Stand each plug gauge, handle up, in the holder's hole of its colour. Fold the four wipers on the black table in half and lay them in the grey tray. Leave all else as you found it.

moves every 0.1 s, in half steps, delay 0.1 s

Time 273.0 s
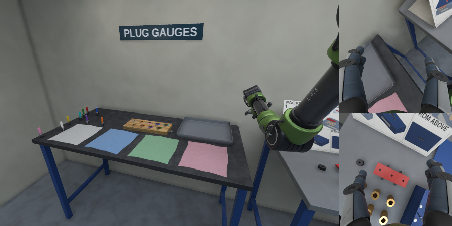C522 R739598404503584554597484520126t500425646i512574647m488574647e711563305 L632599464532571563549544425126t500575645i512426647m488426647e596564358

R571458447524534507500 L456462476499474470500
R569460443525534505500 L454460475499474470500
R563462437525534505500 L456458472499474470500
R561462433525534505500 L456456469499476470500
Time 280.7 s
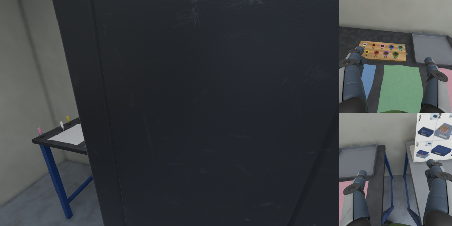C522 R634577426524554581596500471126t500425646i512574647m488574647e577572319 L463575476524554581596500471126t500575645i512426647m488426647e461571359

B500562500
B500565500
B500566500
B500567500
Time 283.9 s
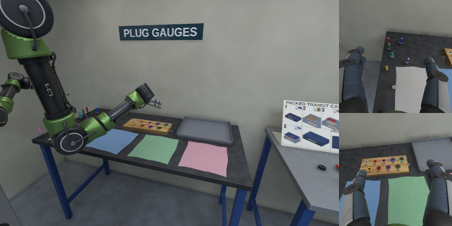C522 R468577475525554580596499471126t500425646i512574647m488574647e411572368 L298575526525554581596500471126t500575645i512426647m488426647e295571409

B502498500
B509493500
B519485501
B528477501
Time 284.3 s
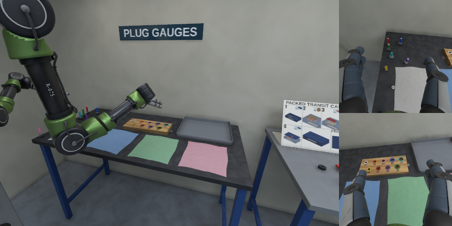C522 R469577475525554581596499471126t500425646i512574647m488574647e412572369 L299575526525554581596500471126t500575645i512426647m488426647e297571410

B536470501
B542465501
B546461501
B547460501
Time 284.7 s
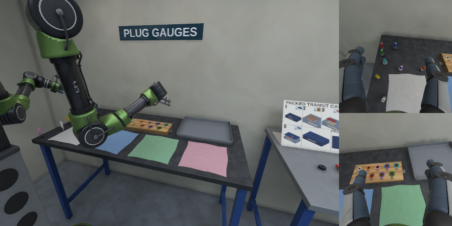C522 R485577487524554581596500471126t500425646i512574647m488574647e429572381 L315575537524554581596500471126t500575645i512426647m488426647e313571421

B547460501
B545462502
B541466502
B535471501
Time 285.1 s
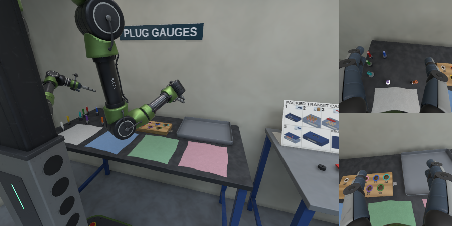C522 R508577502524554581596500472126t500425646i512574647m488574647e451572396 L338575552524554581596500472126t500575645i512426647m488426647e335571435

B527477500
B518485500
B509493500
hold
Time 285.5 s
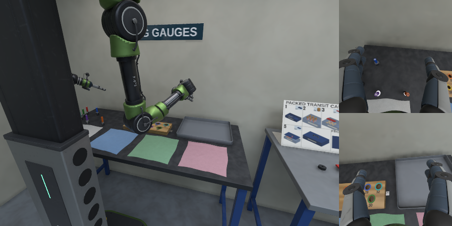C522 R522578512523554581596500472126t500425646i512574647m488574647e464572405 L352575562524554581596500472126t500575645i512426647m488426647e349571444

hold
hold
hold
hold
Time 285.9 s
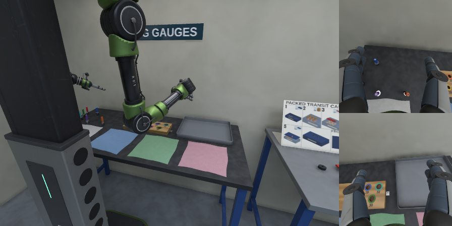C522 R521577511524554581596500472126t500425646i512574647m488574647e465572405 L350574561524554581596500472126t500575645i512426647m488426647e349571444

hold
hold
hold
hold
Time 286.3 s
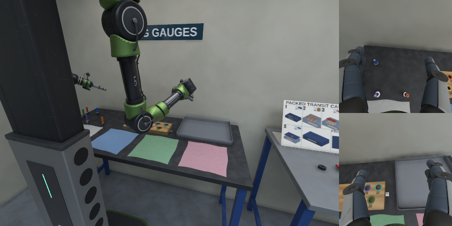C522 R522578512524554581596500472126t500425646i512574647m488574647e465572405 L351575562524554581596500472126t500575645i512426647m488426647e349571445

hold
hold
hold
R501502498 L501500498
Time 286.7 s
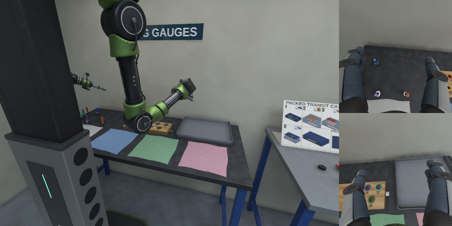C522 R521577512524554581596500472126t500425646i512574647m488574647e465572405 L351575562524554581596500472126t500575645i512426647m488426647e349571445

R499510498e500512500 L499510498e500512500
R499526496e500528500 L499526496e500528500
R499544496e500544500 L499546496e500544500
R499558498e500550500 L499558498e501550498
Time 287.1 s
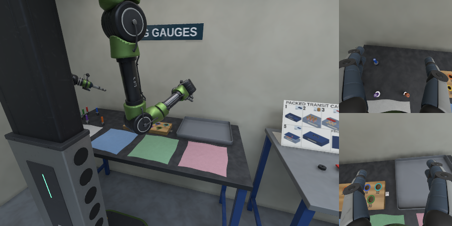C522 R522579512524554581596500472126t500425646i512574647m488574647e465574405 L351577562524554581596500472126t500575645i512426647m488426647e349573445

R500560500e499552498 L499560498e501552498
R499556498e500550500 L499554498e500550500
R499550498e500550500 L499550498e500550500
R499546496e501550502 L499546498e499550502
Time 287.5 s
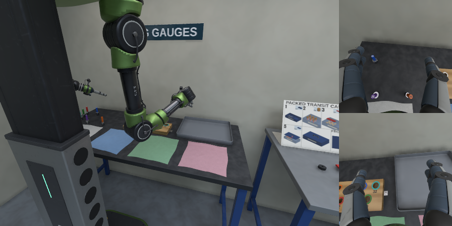C522 R522590512524554581596500472126t500425646i512574647m488574647e465583405 L351587562524554581596500472126t500575645i512426647m488426647e350582444

R499538498e503550503 L499538498e499550504
R499522498e503538503 L499522498e497538505
hold
hold
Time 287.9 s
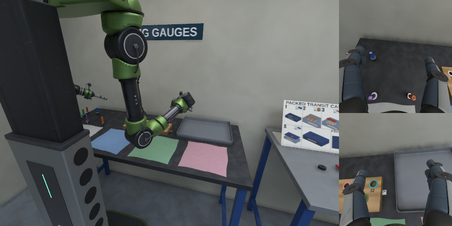C522 R521597512524554581596500472126t500425646i512574647m488574647e465592405 L351595562524554581596500472126t500575645i512426647m488426647e349591445

hold
hold
R500500494 L496502499498498499500t500497500i500503500m500503500
R502500491 L490506501493494498500t500489500i500511500m500511500
R502500487502500499500 L482508503489490499500t500488500i500512500m500512500
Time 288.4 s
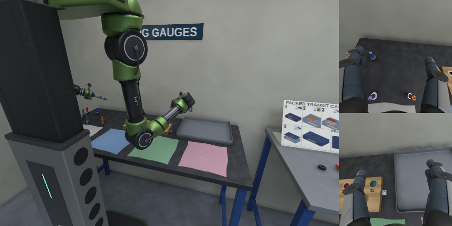C522 R521597512524554581596500472126t500425646i512574647m488574647e465592405 L351595562524554581596500472126t500575646i512427647m488427647e349591445

R504500484504498499500 L476512503485486498500t500489500i500511500m500511500
R505500480 L470516505479482498500t500489500i500511500m500511500
R506498477504498499500 L464518506476478495500t500489500i500511500m500511500
R505498476 L460516505474474495500t500489500i500511500m500511500
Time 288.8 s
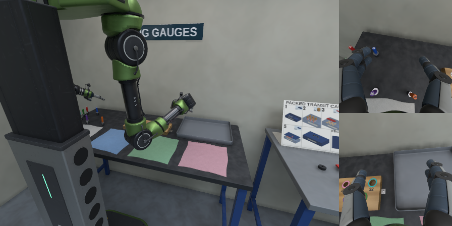C522 R522597509523553582596500473126t500425646i512574647m488574647e464592404 L347597563518561577598496480103t500561646i512441647m488441647e349591447

R505500474504498499500 L460514505474474495500t500489500i500511500m500511500
R505502474504498499500 L461512503474474495500t500489500i500511500m500511500
R505500474504498499500 L461510503476474495500t500489500i500511500m500511500
R507500473504498499500 L461506501476472495500t500489500i500511500m500511500
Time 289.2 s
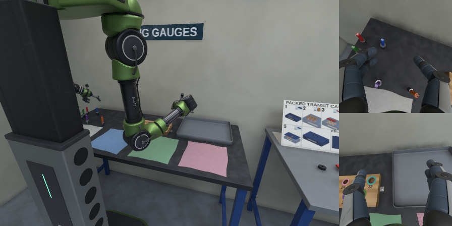C522 R523597505523551583597500474126t500425646i512574647m488574647e462593402 L339601564508574567600490498073t500546646i512456647m488456647e346590452

R507500473504498499500 L463506500476472495500t500488500i500512500m500512500
R505500474506498498500 L464504498476472495500t500488500i500512500m500512500
R505500474 L464504498477472494500t500494499i500505499m500505499
R505500474504500499500 L464506498477472494500t500497500i500503500m500503500
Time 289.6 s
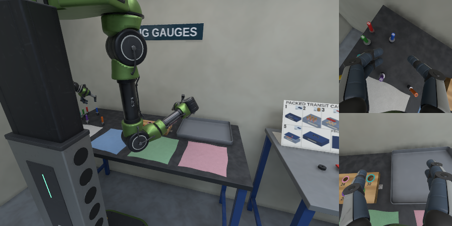C522 R524597501522548585597500475126t500425646i512574647m488574647e461593401 L333602564501582557598488515050t500534646i512467647m488467647e345589455

R507500473504500501500 L464506498479472493500t500494499i500505499m500505499
R507500473504498501500 L465506495479470492500t500487497i500510498m500510498
R507500473504498499500 L465506495479470492500t500497500i500502500m500502500
R505500474504498499500 L467506495479470493500t500503501
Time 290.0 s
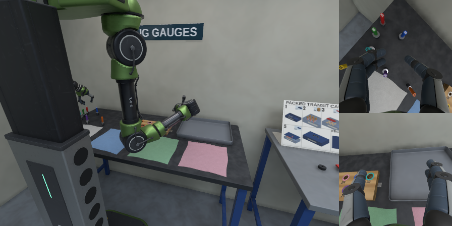C522 R525597497522546586597500475126t500425646i512574647m488574647e459593400 L326604563496589545593487533036t500526645i512473646m488473646e343588458

R505498476504498499500 L469508494479470493500
R505500476504498499500 L469508494481470493500
R507500473504498499500 L471510494481468493500
R507500473504498499500 L472512496483468492500
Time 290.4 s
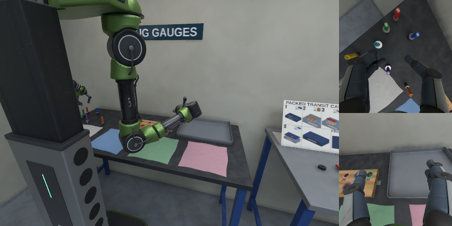C522 R526597492521544587597500477126t500425646i512574647m488574647e458593399 L320605563493594532585488552039t500529646i512473646m488473646e341586462

R507500473504498499500 L472512496483468492500
R505500474504498499500 L474514495483468492500
R505500474504500499500 L476514495483468492500
R505500474504500499500 L476516495485468492500
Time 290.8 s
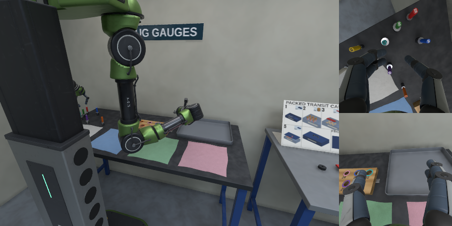C522 R527598488520542589598500478126t500425646i512574647m488574647e457592399 L315608562493598520572491569039t500529646i512473646m488473646e339585465

R507500473504498499500 L474514497487468491500
R507500473504498499500 L476514497487468491500
R507500475504498499500 L476514497488466493500
R506500477504498501500 L479512498488468493500
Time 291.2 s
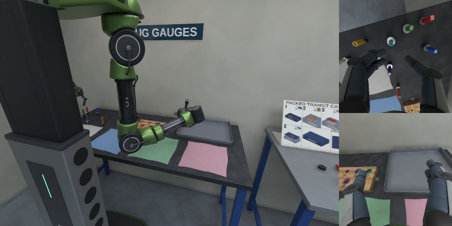C522 R528598483520539590598500479126t500425646i512574647m488574647e456592399 L311611561495599510557494582039t500529646i512473646m488473646e338584467

R506500477 L483510499490472495500
R505500480504500499500 L485508500493478496500
R504500484 L489508499494482495500
R502500487502500499500 L491506498495486497500
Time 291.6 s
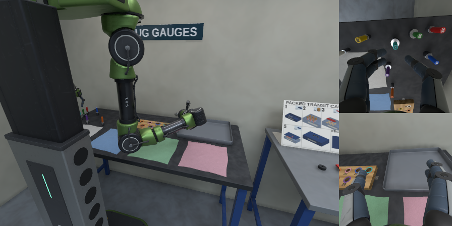C522 R529598480519537591598500480126t500425646i512574647m488574647e455592399 L307613561498600502541499591039t500529646i512473646m488473646e336583469

R502500491 L493504498497488497500
hold
hold
hold
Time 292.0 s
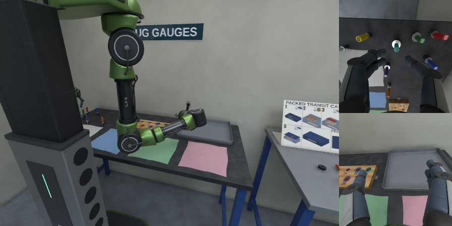C522 R529598478519537591598500480126t500425646i512574647m488574647e455592399 L306615561500600500533500594039t500529646i512473646m488473646e336582470

L500504500
L500514500
L499526502
L499534502
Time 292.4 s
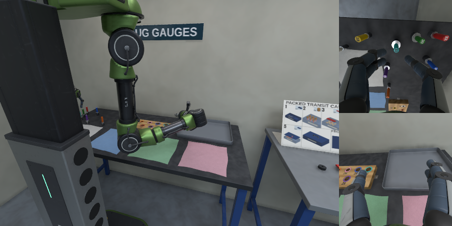C522 R529598478519537591598500480126t500425646i512574647m488574647e455592399 L306616561500600500533500594039t500529646i512473646m488473646e336582470

L497538503501500502500
L499540502
L500536500
L499532498500500500500
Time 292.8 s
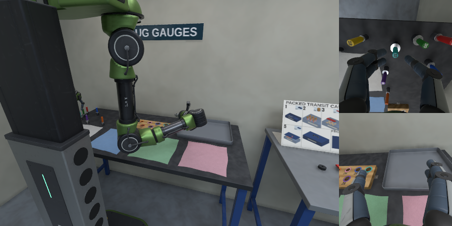C522 R529598478519537591598500480126t500425646i512574647m488574647e455592399 L305622562500600500533500594039t500529646i512473646m488473646e336583469

L499524498
L499518498
hold
hold
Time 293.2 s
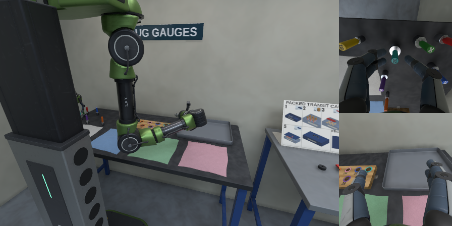C522 R529598478519537591598500480126t500425646i512574647m488574647e455592399 L305627562500600500533500594039t500529646i512473646m488473646e336583469

hold
L501498498
hold
Lt500495500i500504500m500504500
Lt500494500i500505500m500505500
hold
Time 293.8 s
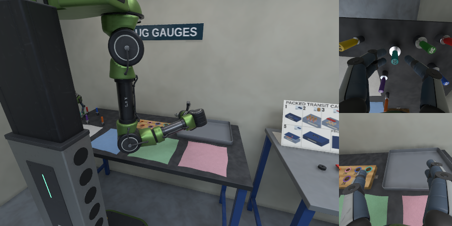C522 R529598478519537591598500480126t500425646i512574647m488574647e455592399 L305628562500600500533500594038t500528646i512473646m488473646e337583469

Lt500494500i500505500m500505500
Lt500494500i500505500m500505500
Lt500494500i500505500m500505500
Lt500494500i500505500m500505500
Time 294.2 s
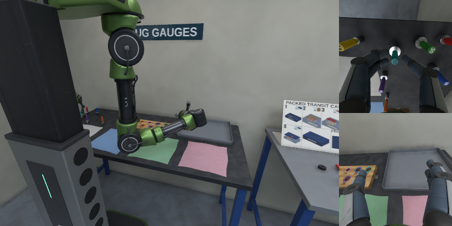C522 R529598478519537591598500480126t500425646i512574647m488574647e455592399 L305628562500600500533500594025t500521646i512479646m488479646e337583469

Lt500494500i500505500m500505500
Lt500494500i500505500m500505500
Lt500494500i500505500m500505500
Lt500499499i500505500m500505500
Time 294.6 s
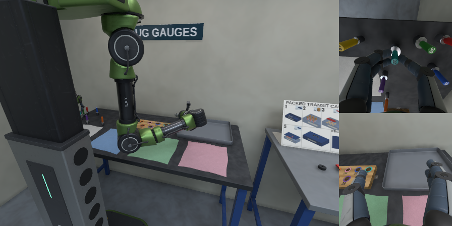C522 R529598478519537591598500480126t500425646i512574647m488574647e455592399 L305628562500600500533500594013t500514646i512485647m488485647e337583469

Li500505500m500505500
Li500505500m500500499
Li500505500m500499500
Li500505500
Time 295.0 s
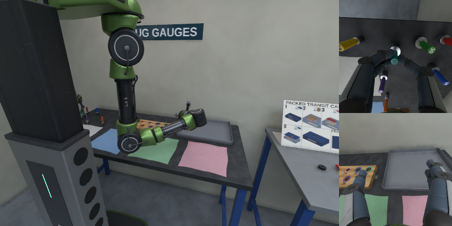C522 R529598478519537591598500480126t500425646i512574647m488574647e455592399 L305628562500600500533500594008t500514645i512490647m488488647e337583469

Li500501500m500501500
Lt500496499i500502499m500504499
Lt500495498i500502498
hold
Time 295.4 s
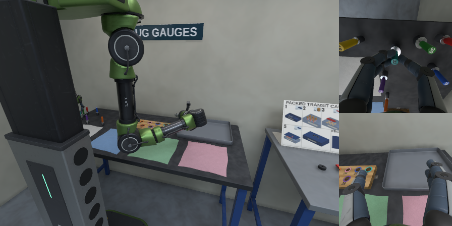C522 R529598478519537591598500480126t500425646i512574647m488574647e455592399 L305628562500600500533500594007t500514645i512492647m488488647e337583469

Lt500494498i500504498m500504498
Lt500494498i500505498m500505498
Lm500506498
Lt500494498
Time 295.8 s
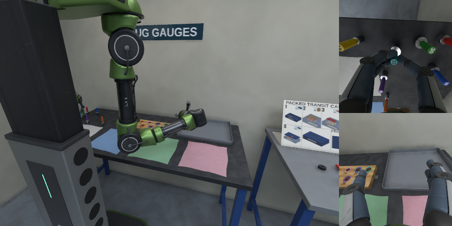C522 R529598478519537591598500480126t500425646i512574647m488574647e455592399 L305628562500600500533500594004t500512645i512493646m488488646e337583469

Li500503499
L501496498
L501488498
L499476498
L499458498
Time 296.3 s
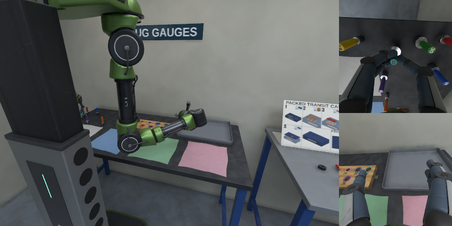C522 R529598479519537591598500480126t500425646i512574647m488574647e455592399 L305628562500600500533500594004t500512645i512494646m488488647e337583468

L499442498
L501426498t500494498i500504499m500508497
L503414497t500492497i500504498m500509497
L521404494500504500500i500505498m500509496
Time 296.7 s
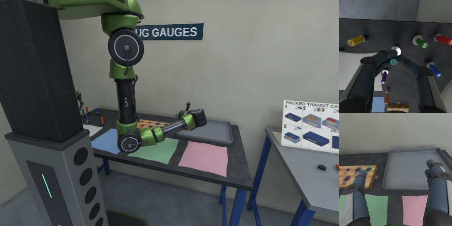C522 R529598479519537591598500480126t500425646i512574647m488574647e455592399 L305619562500600500533500594004t500512645i512494646m488488647e336582470

L543406492500510500500t500491496m500509496
L575432485500516500500i500505498m500510496
L600462479500520500500t500491496
L616486475498524499500
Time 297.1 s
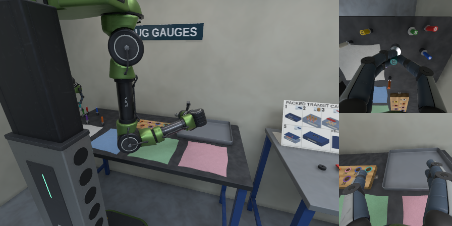C522 R529598479519537591598500480126t500425646i512574647m488574647e455592399 L312604561499600500538500593003t500511645i512495646m488489646e337582472

L622496475499524498500
L622498475499524498500
L620498476499524498500
L620498476500526500500
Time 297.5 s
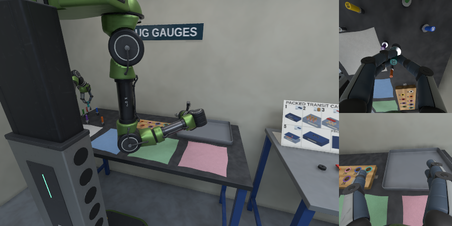C522 R529598478519537591598500480126t500425646i512574647m488574647e455592399 L333602557500600500551500586002t500511645i512495646m488489646e344585467

L620498476500526500500
L619498474499528498500
L619496474499528498500
L619498474499528498500
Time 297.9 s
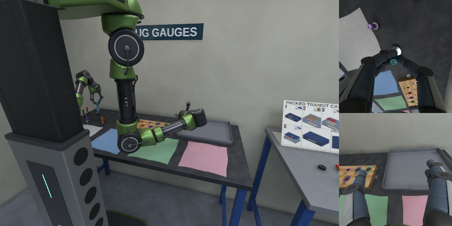C522 R529598478519537591598500480126t500425646i512574647m488574647e455592399 L354602553499600500564500577002t500511645i512495646m488489646e351587464

L620498476499528498500
L618498476499528498500i500503499m500511496
L618496476499528498500
L618496476500528500500
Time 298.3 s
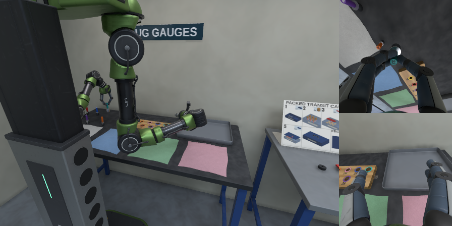C522 R529598478519537591598500480126t500425646i512574647m488574647e455592399 L376602549500600500577501564002t500511645i512495646m488489646e357587462

L620498476500528500500
L620498476501528498500
L618498476501526498500
L618496476499526498500
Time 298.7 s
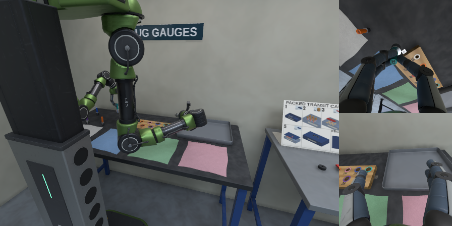C522 R530598478519537591598500480126t500425646i512574647m488574647e455592399 L398602545499600500587501550002t500511645i512495646m488489647e363587463

L618498476499526498500
L618496476499524498500
L617498474500524500500
L618496476500524500500
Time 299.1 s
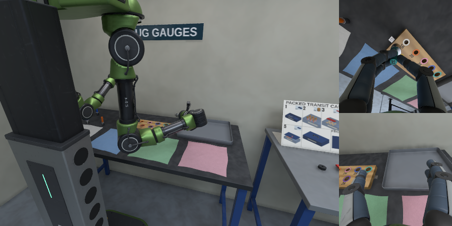C522 R530598478519537591598500480126t500425646i512574647m488574647e455592399 L419603541500600500593500536002t500511645i512495646m488489647e370585465

L618498476499526498500
L618498476501524498500
L617500474501522498500
L617504474501520498500
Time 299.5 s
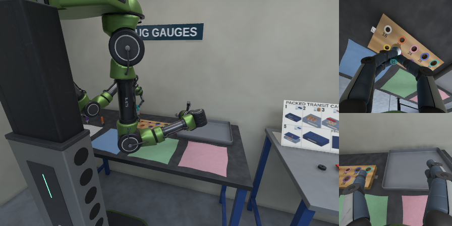C522 R530598478519537591598500480126t500425646i512574647m488574647e455592399 L441603537499600500598501521002t500511645i512495646m488489647e379581468

L617506474499520498500
L618508476499518498500m500512495
L616508477499518498500
L616508477502518499500
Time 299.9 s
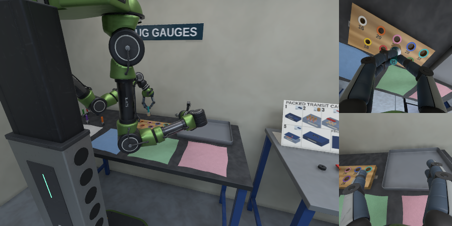C522 R530598478519537591598500480126t500425646i512574647m488574647e455592399 L462604533500600500600501509002t500511645i512495646m488489647e390576471

L614508475502518499500
L608510477501516498500
L596516478499514498500
L577526484499512498500
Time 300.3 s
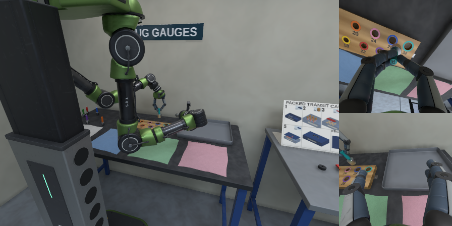C522 R530598478519537591598500480126t500425646i512574647m488574647e455592399 L483606529499600500600501498002t500511645i512495646m488489647e402568474

L555538488499508498500
L531546491
L511546495501502498500
L501536498
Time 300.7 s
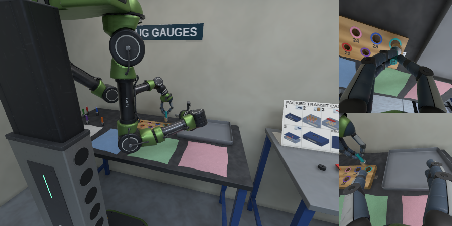C522 R530598478519537591598500480126t500425646i512574647m488574647e455592399 L495613527499600499600501492002t500511645i512495646m488489647e410561475

L498526499
L498514499
hold
Li500502499m500512494
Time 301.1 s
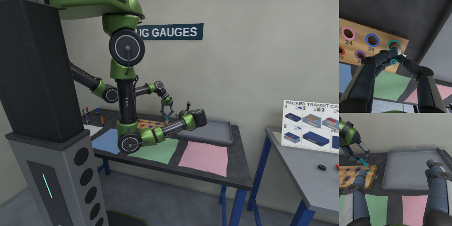C522 R530598478519537591598500480126t500425646i512574647m488574647e455592399 L495619527500600500600500492002t500511645i512495646m488489647e410561475

hold
hold
hold
hold
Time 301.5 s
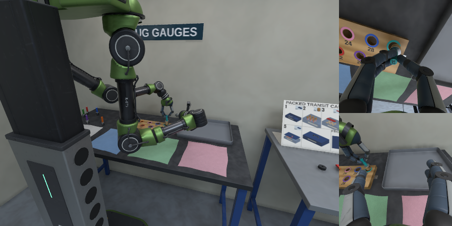C522 R530598478519537591598500480126t500425646i512574647m488574647e455592399 L496619527500600500600500492002t500511645i512494646m488489646e410561475

L496496499
hold
L496496499
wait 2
L496498499501500504500
L496500499502500506500
L496502499500500508500
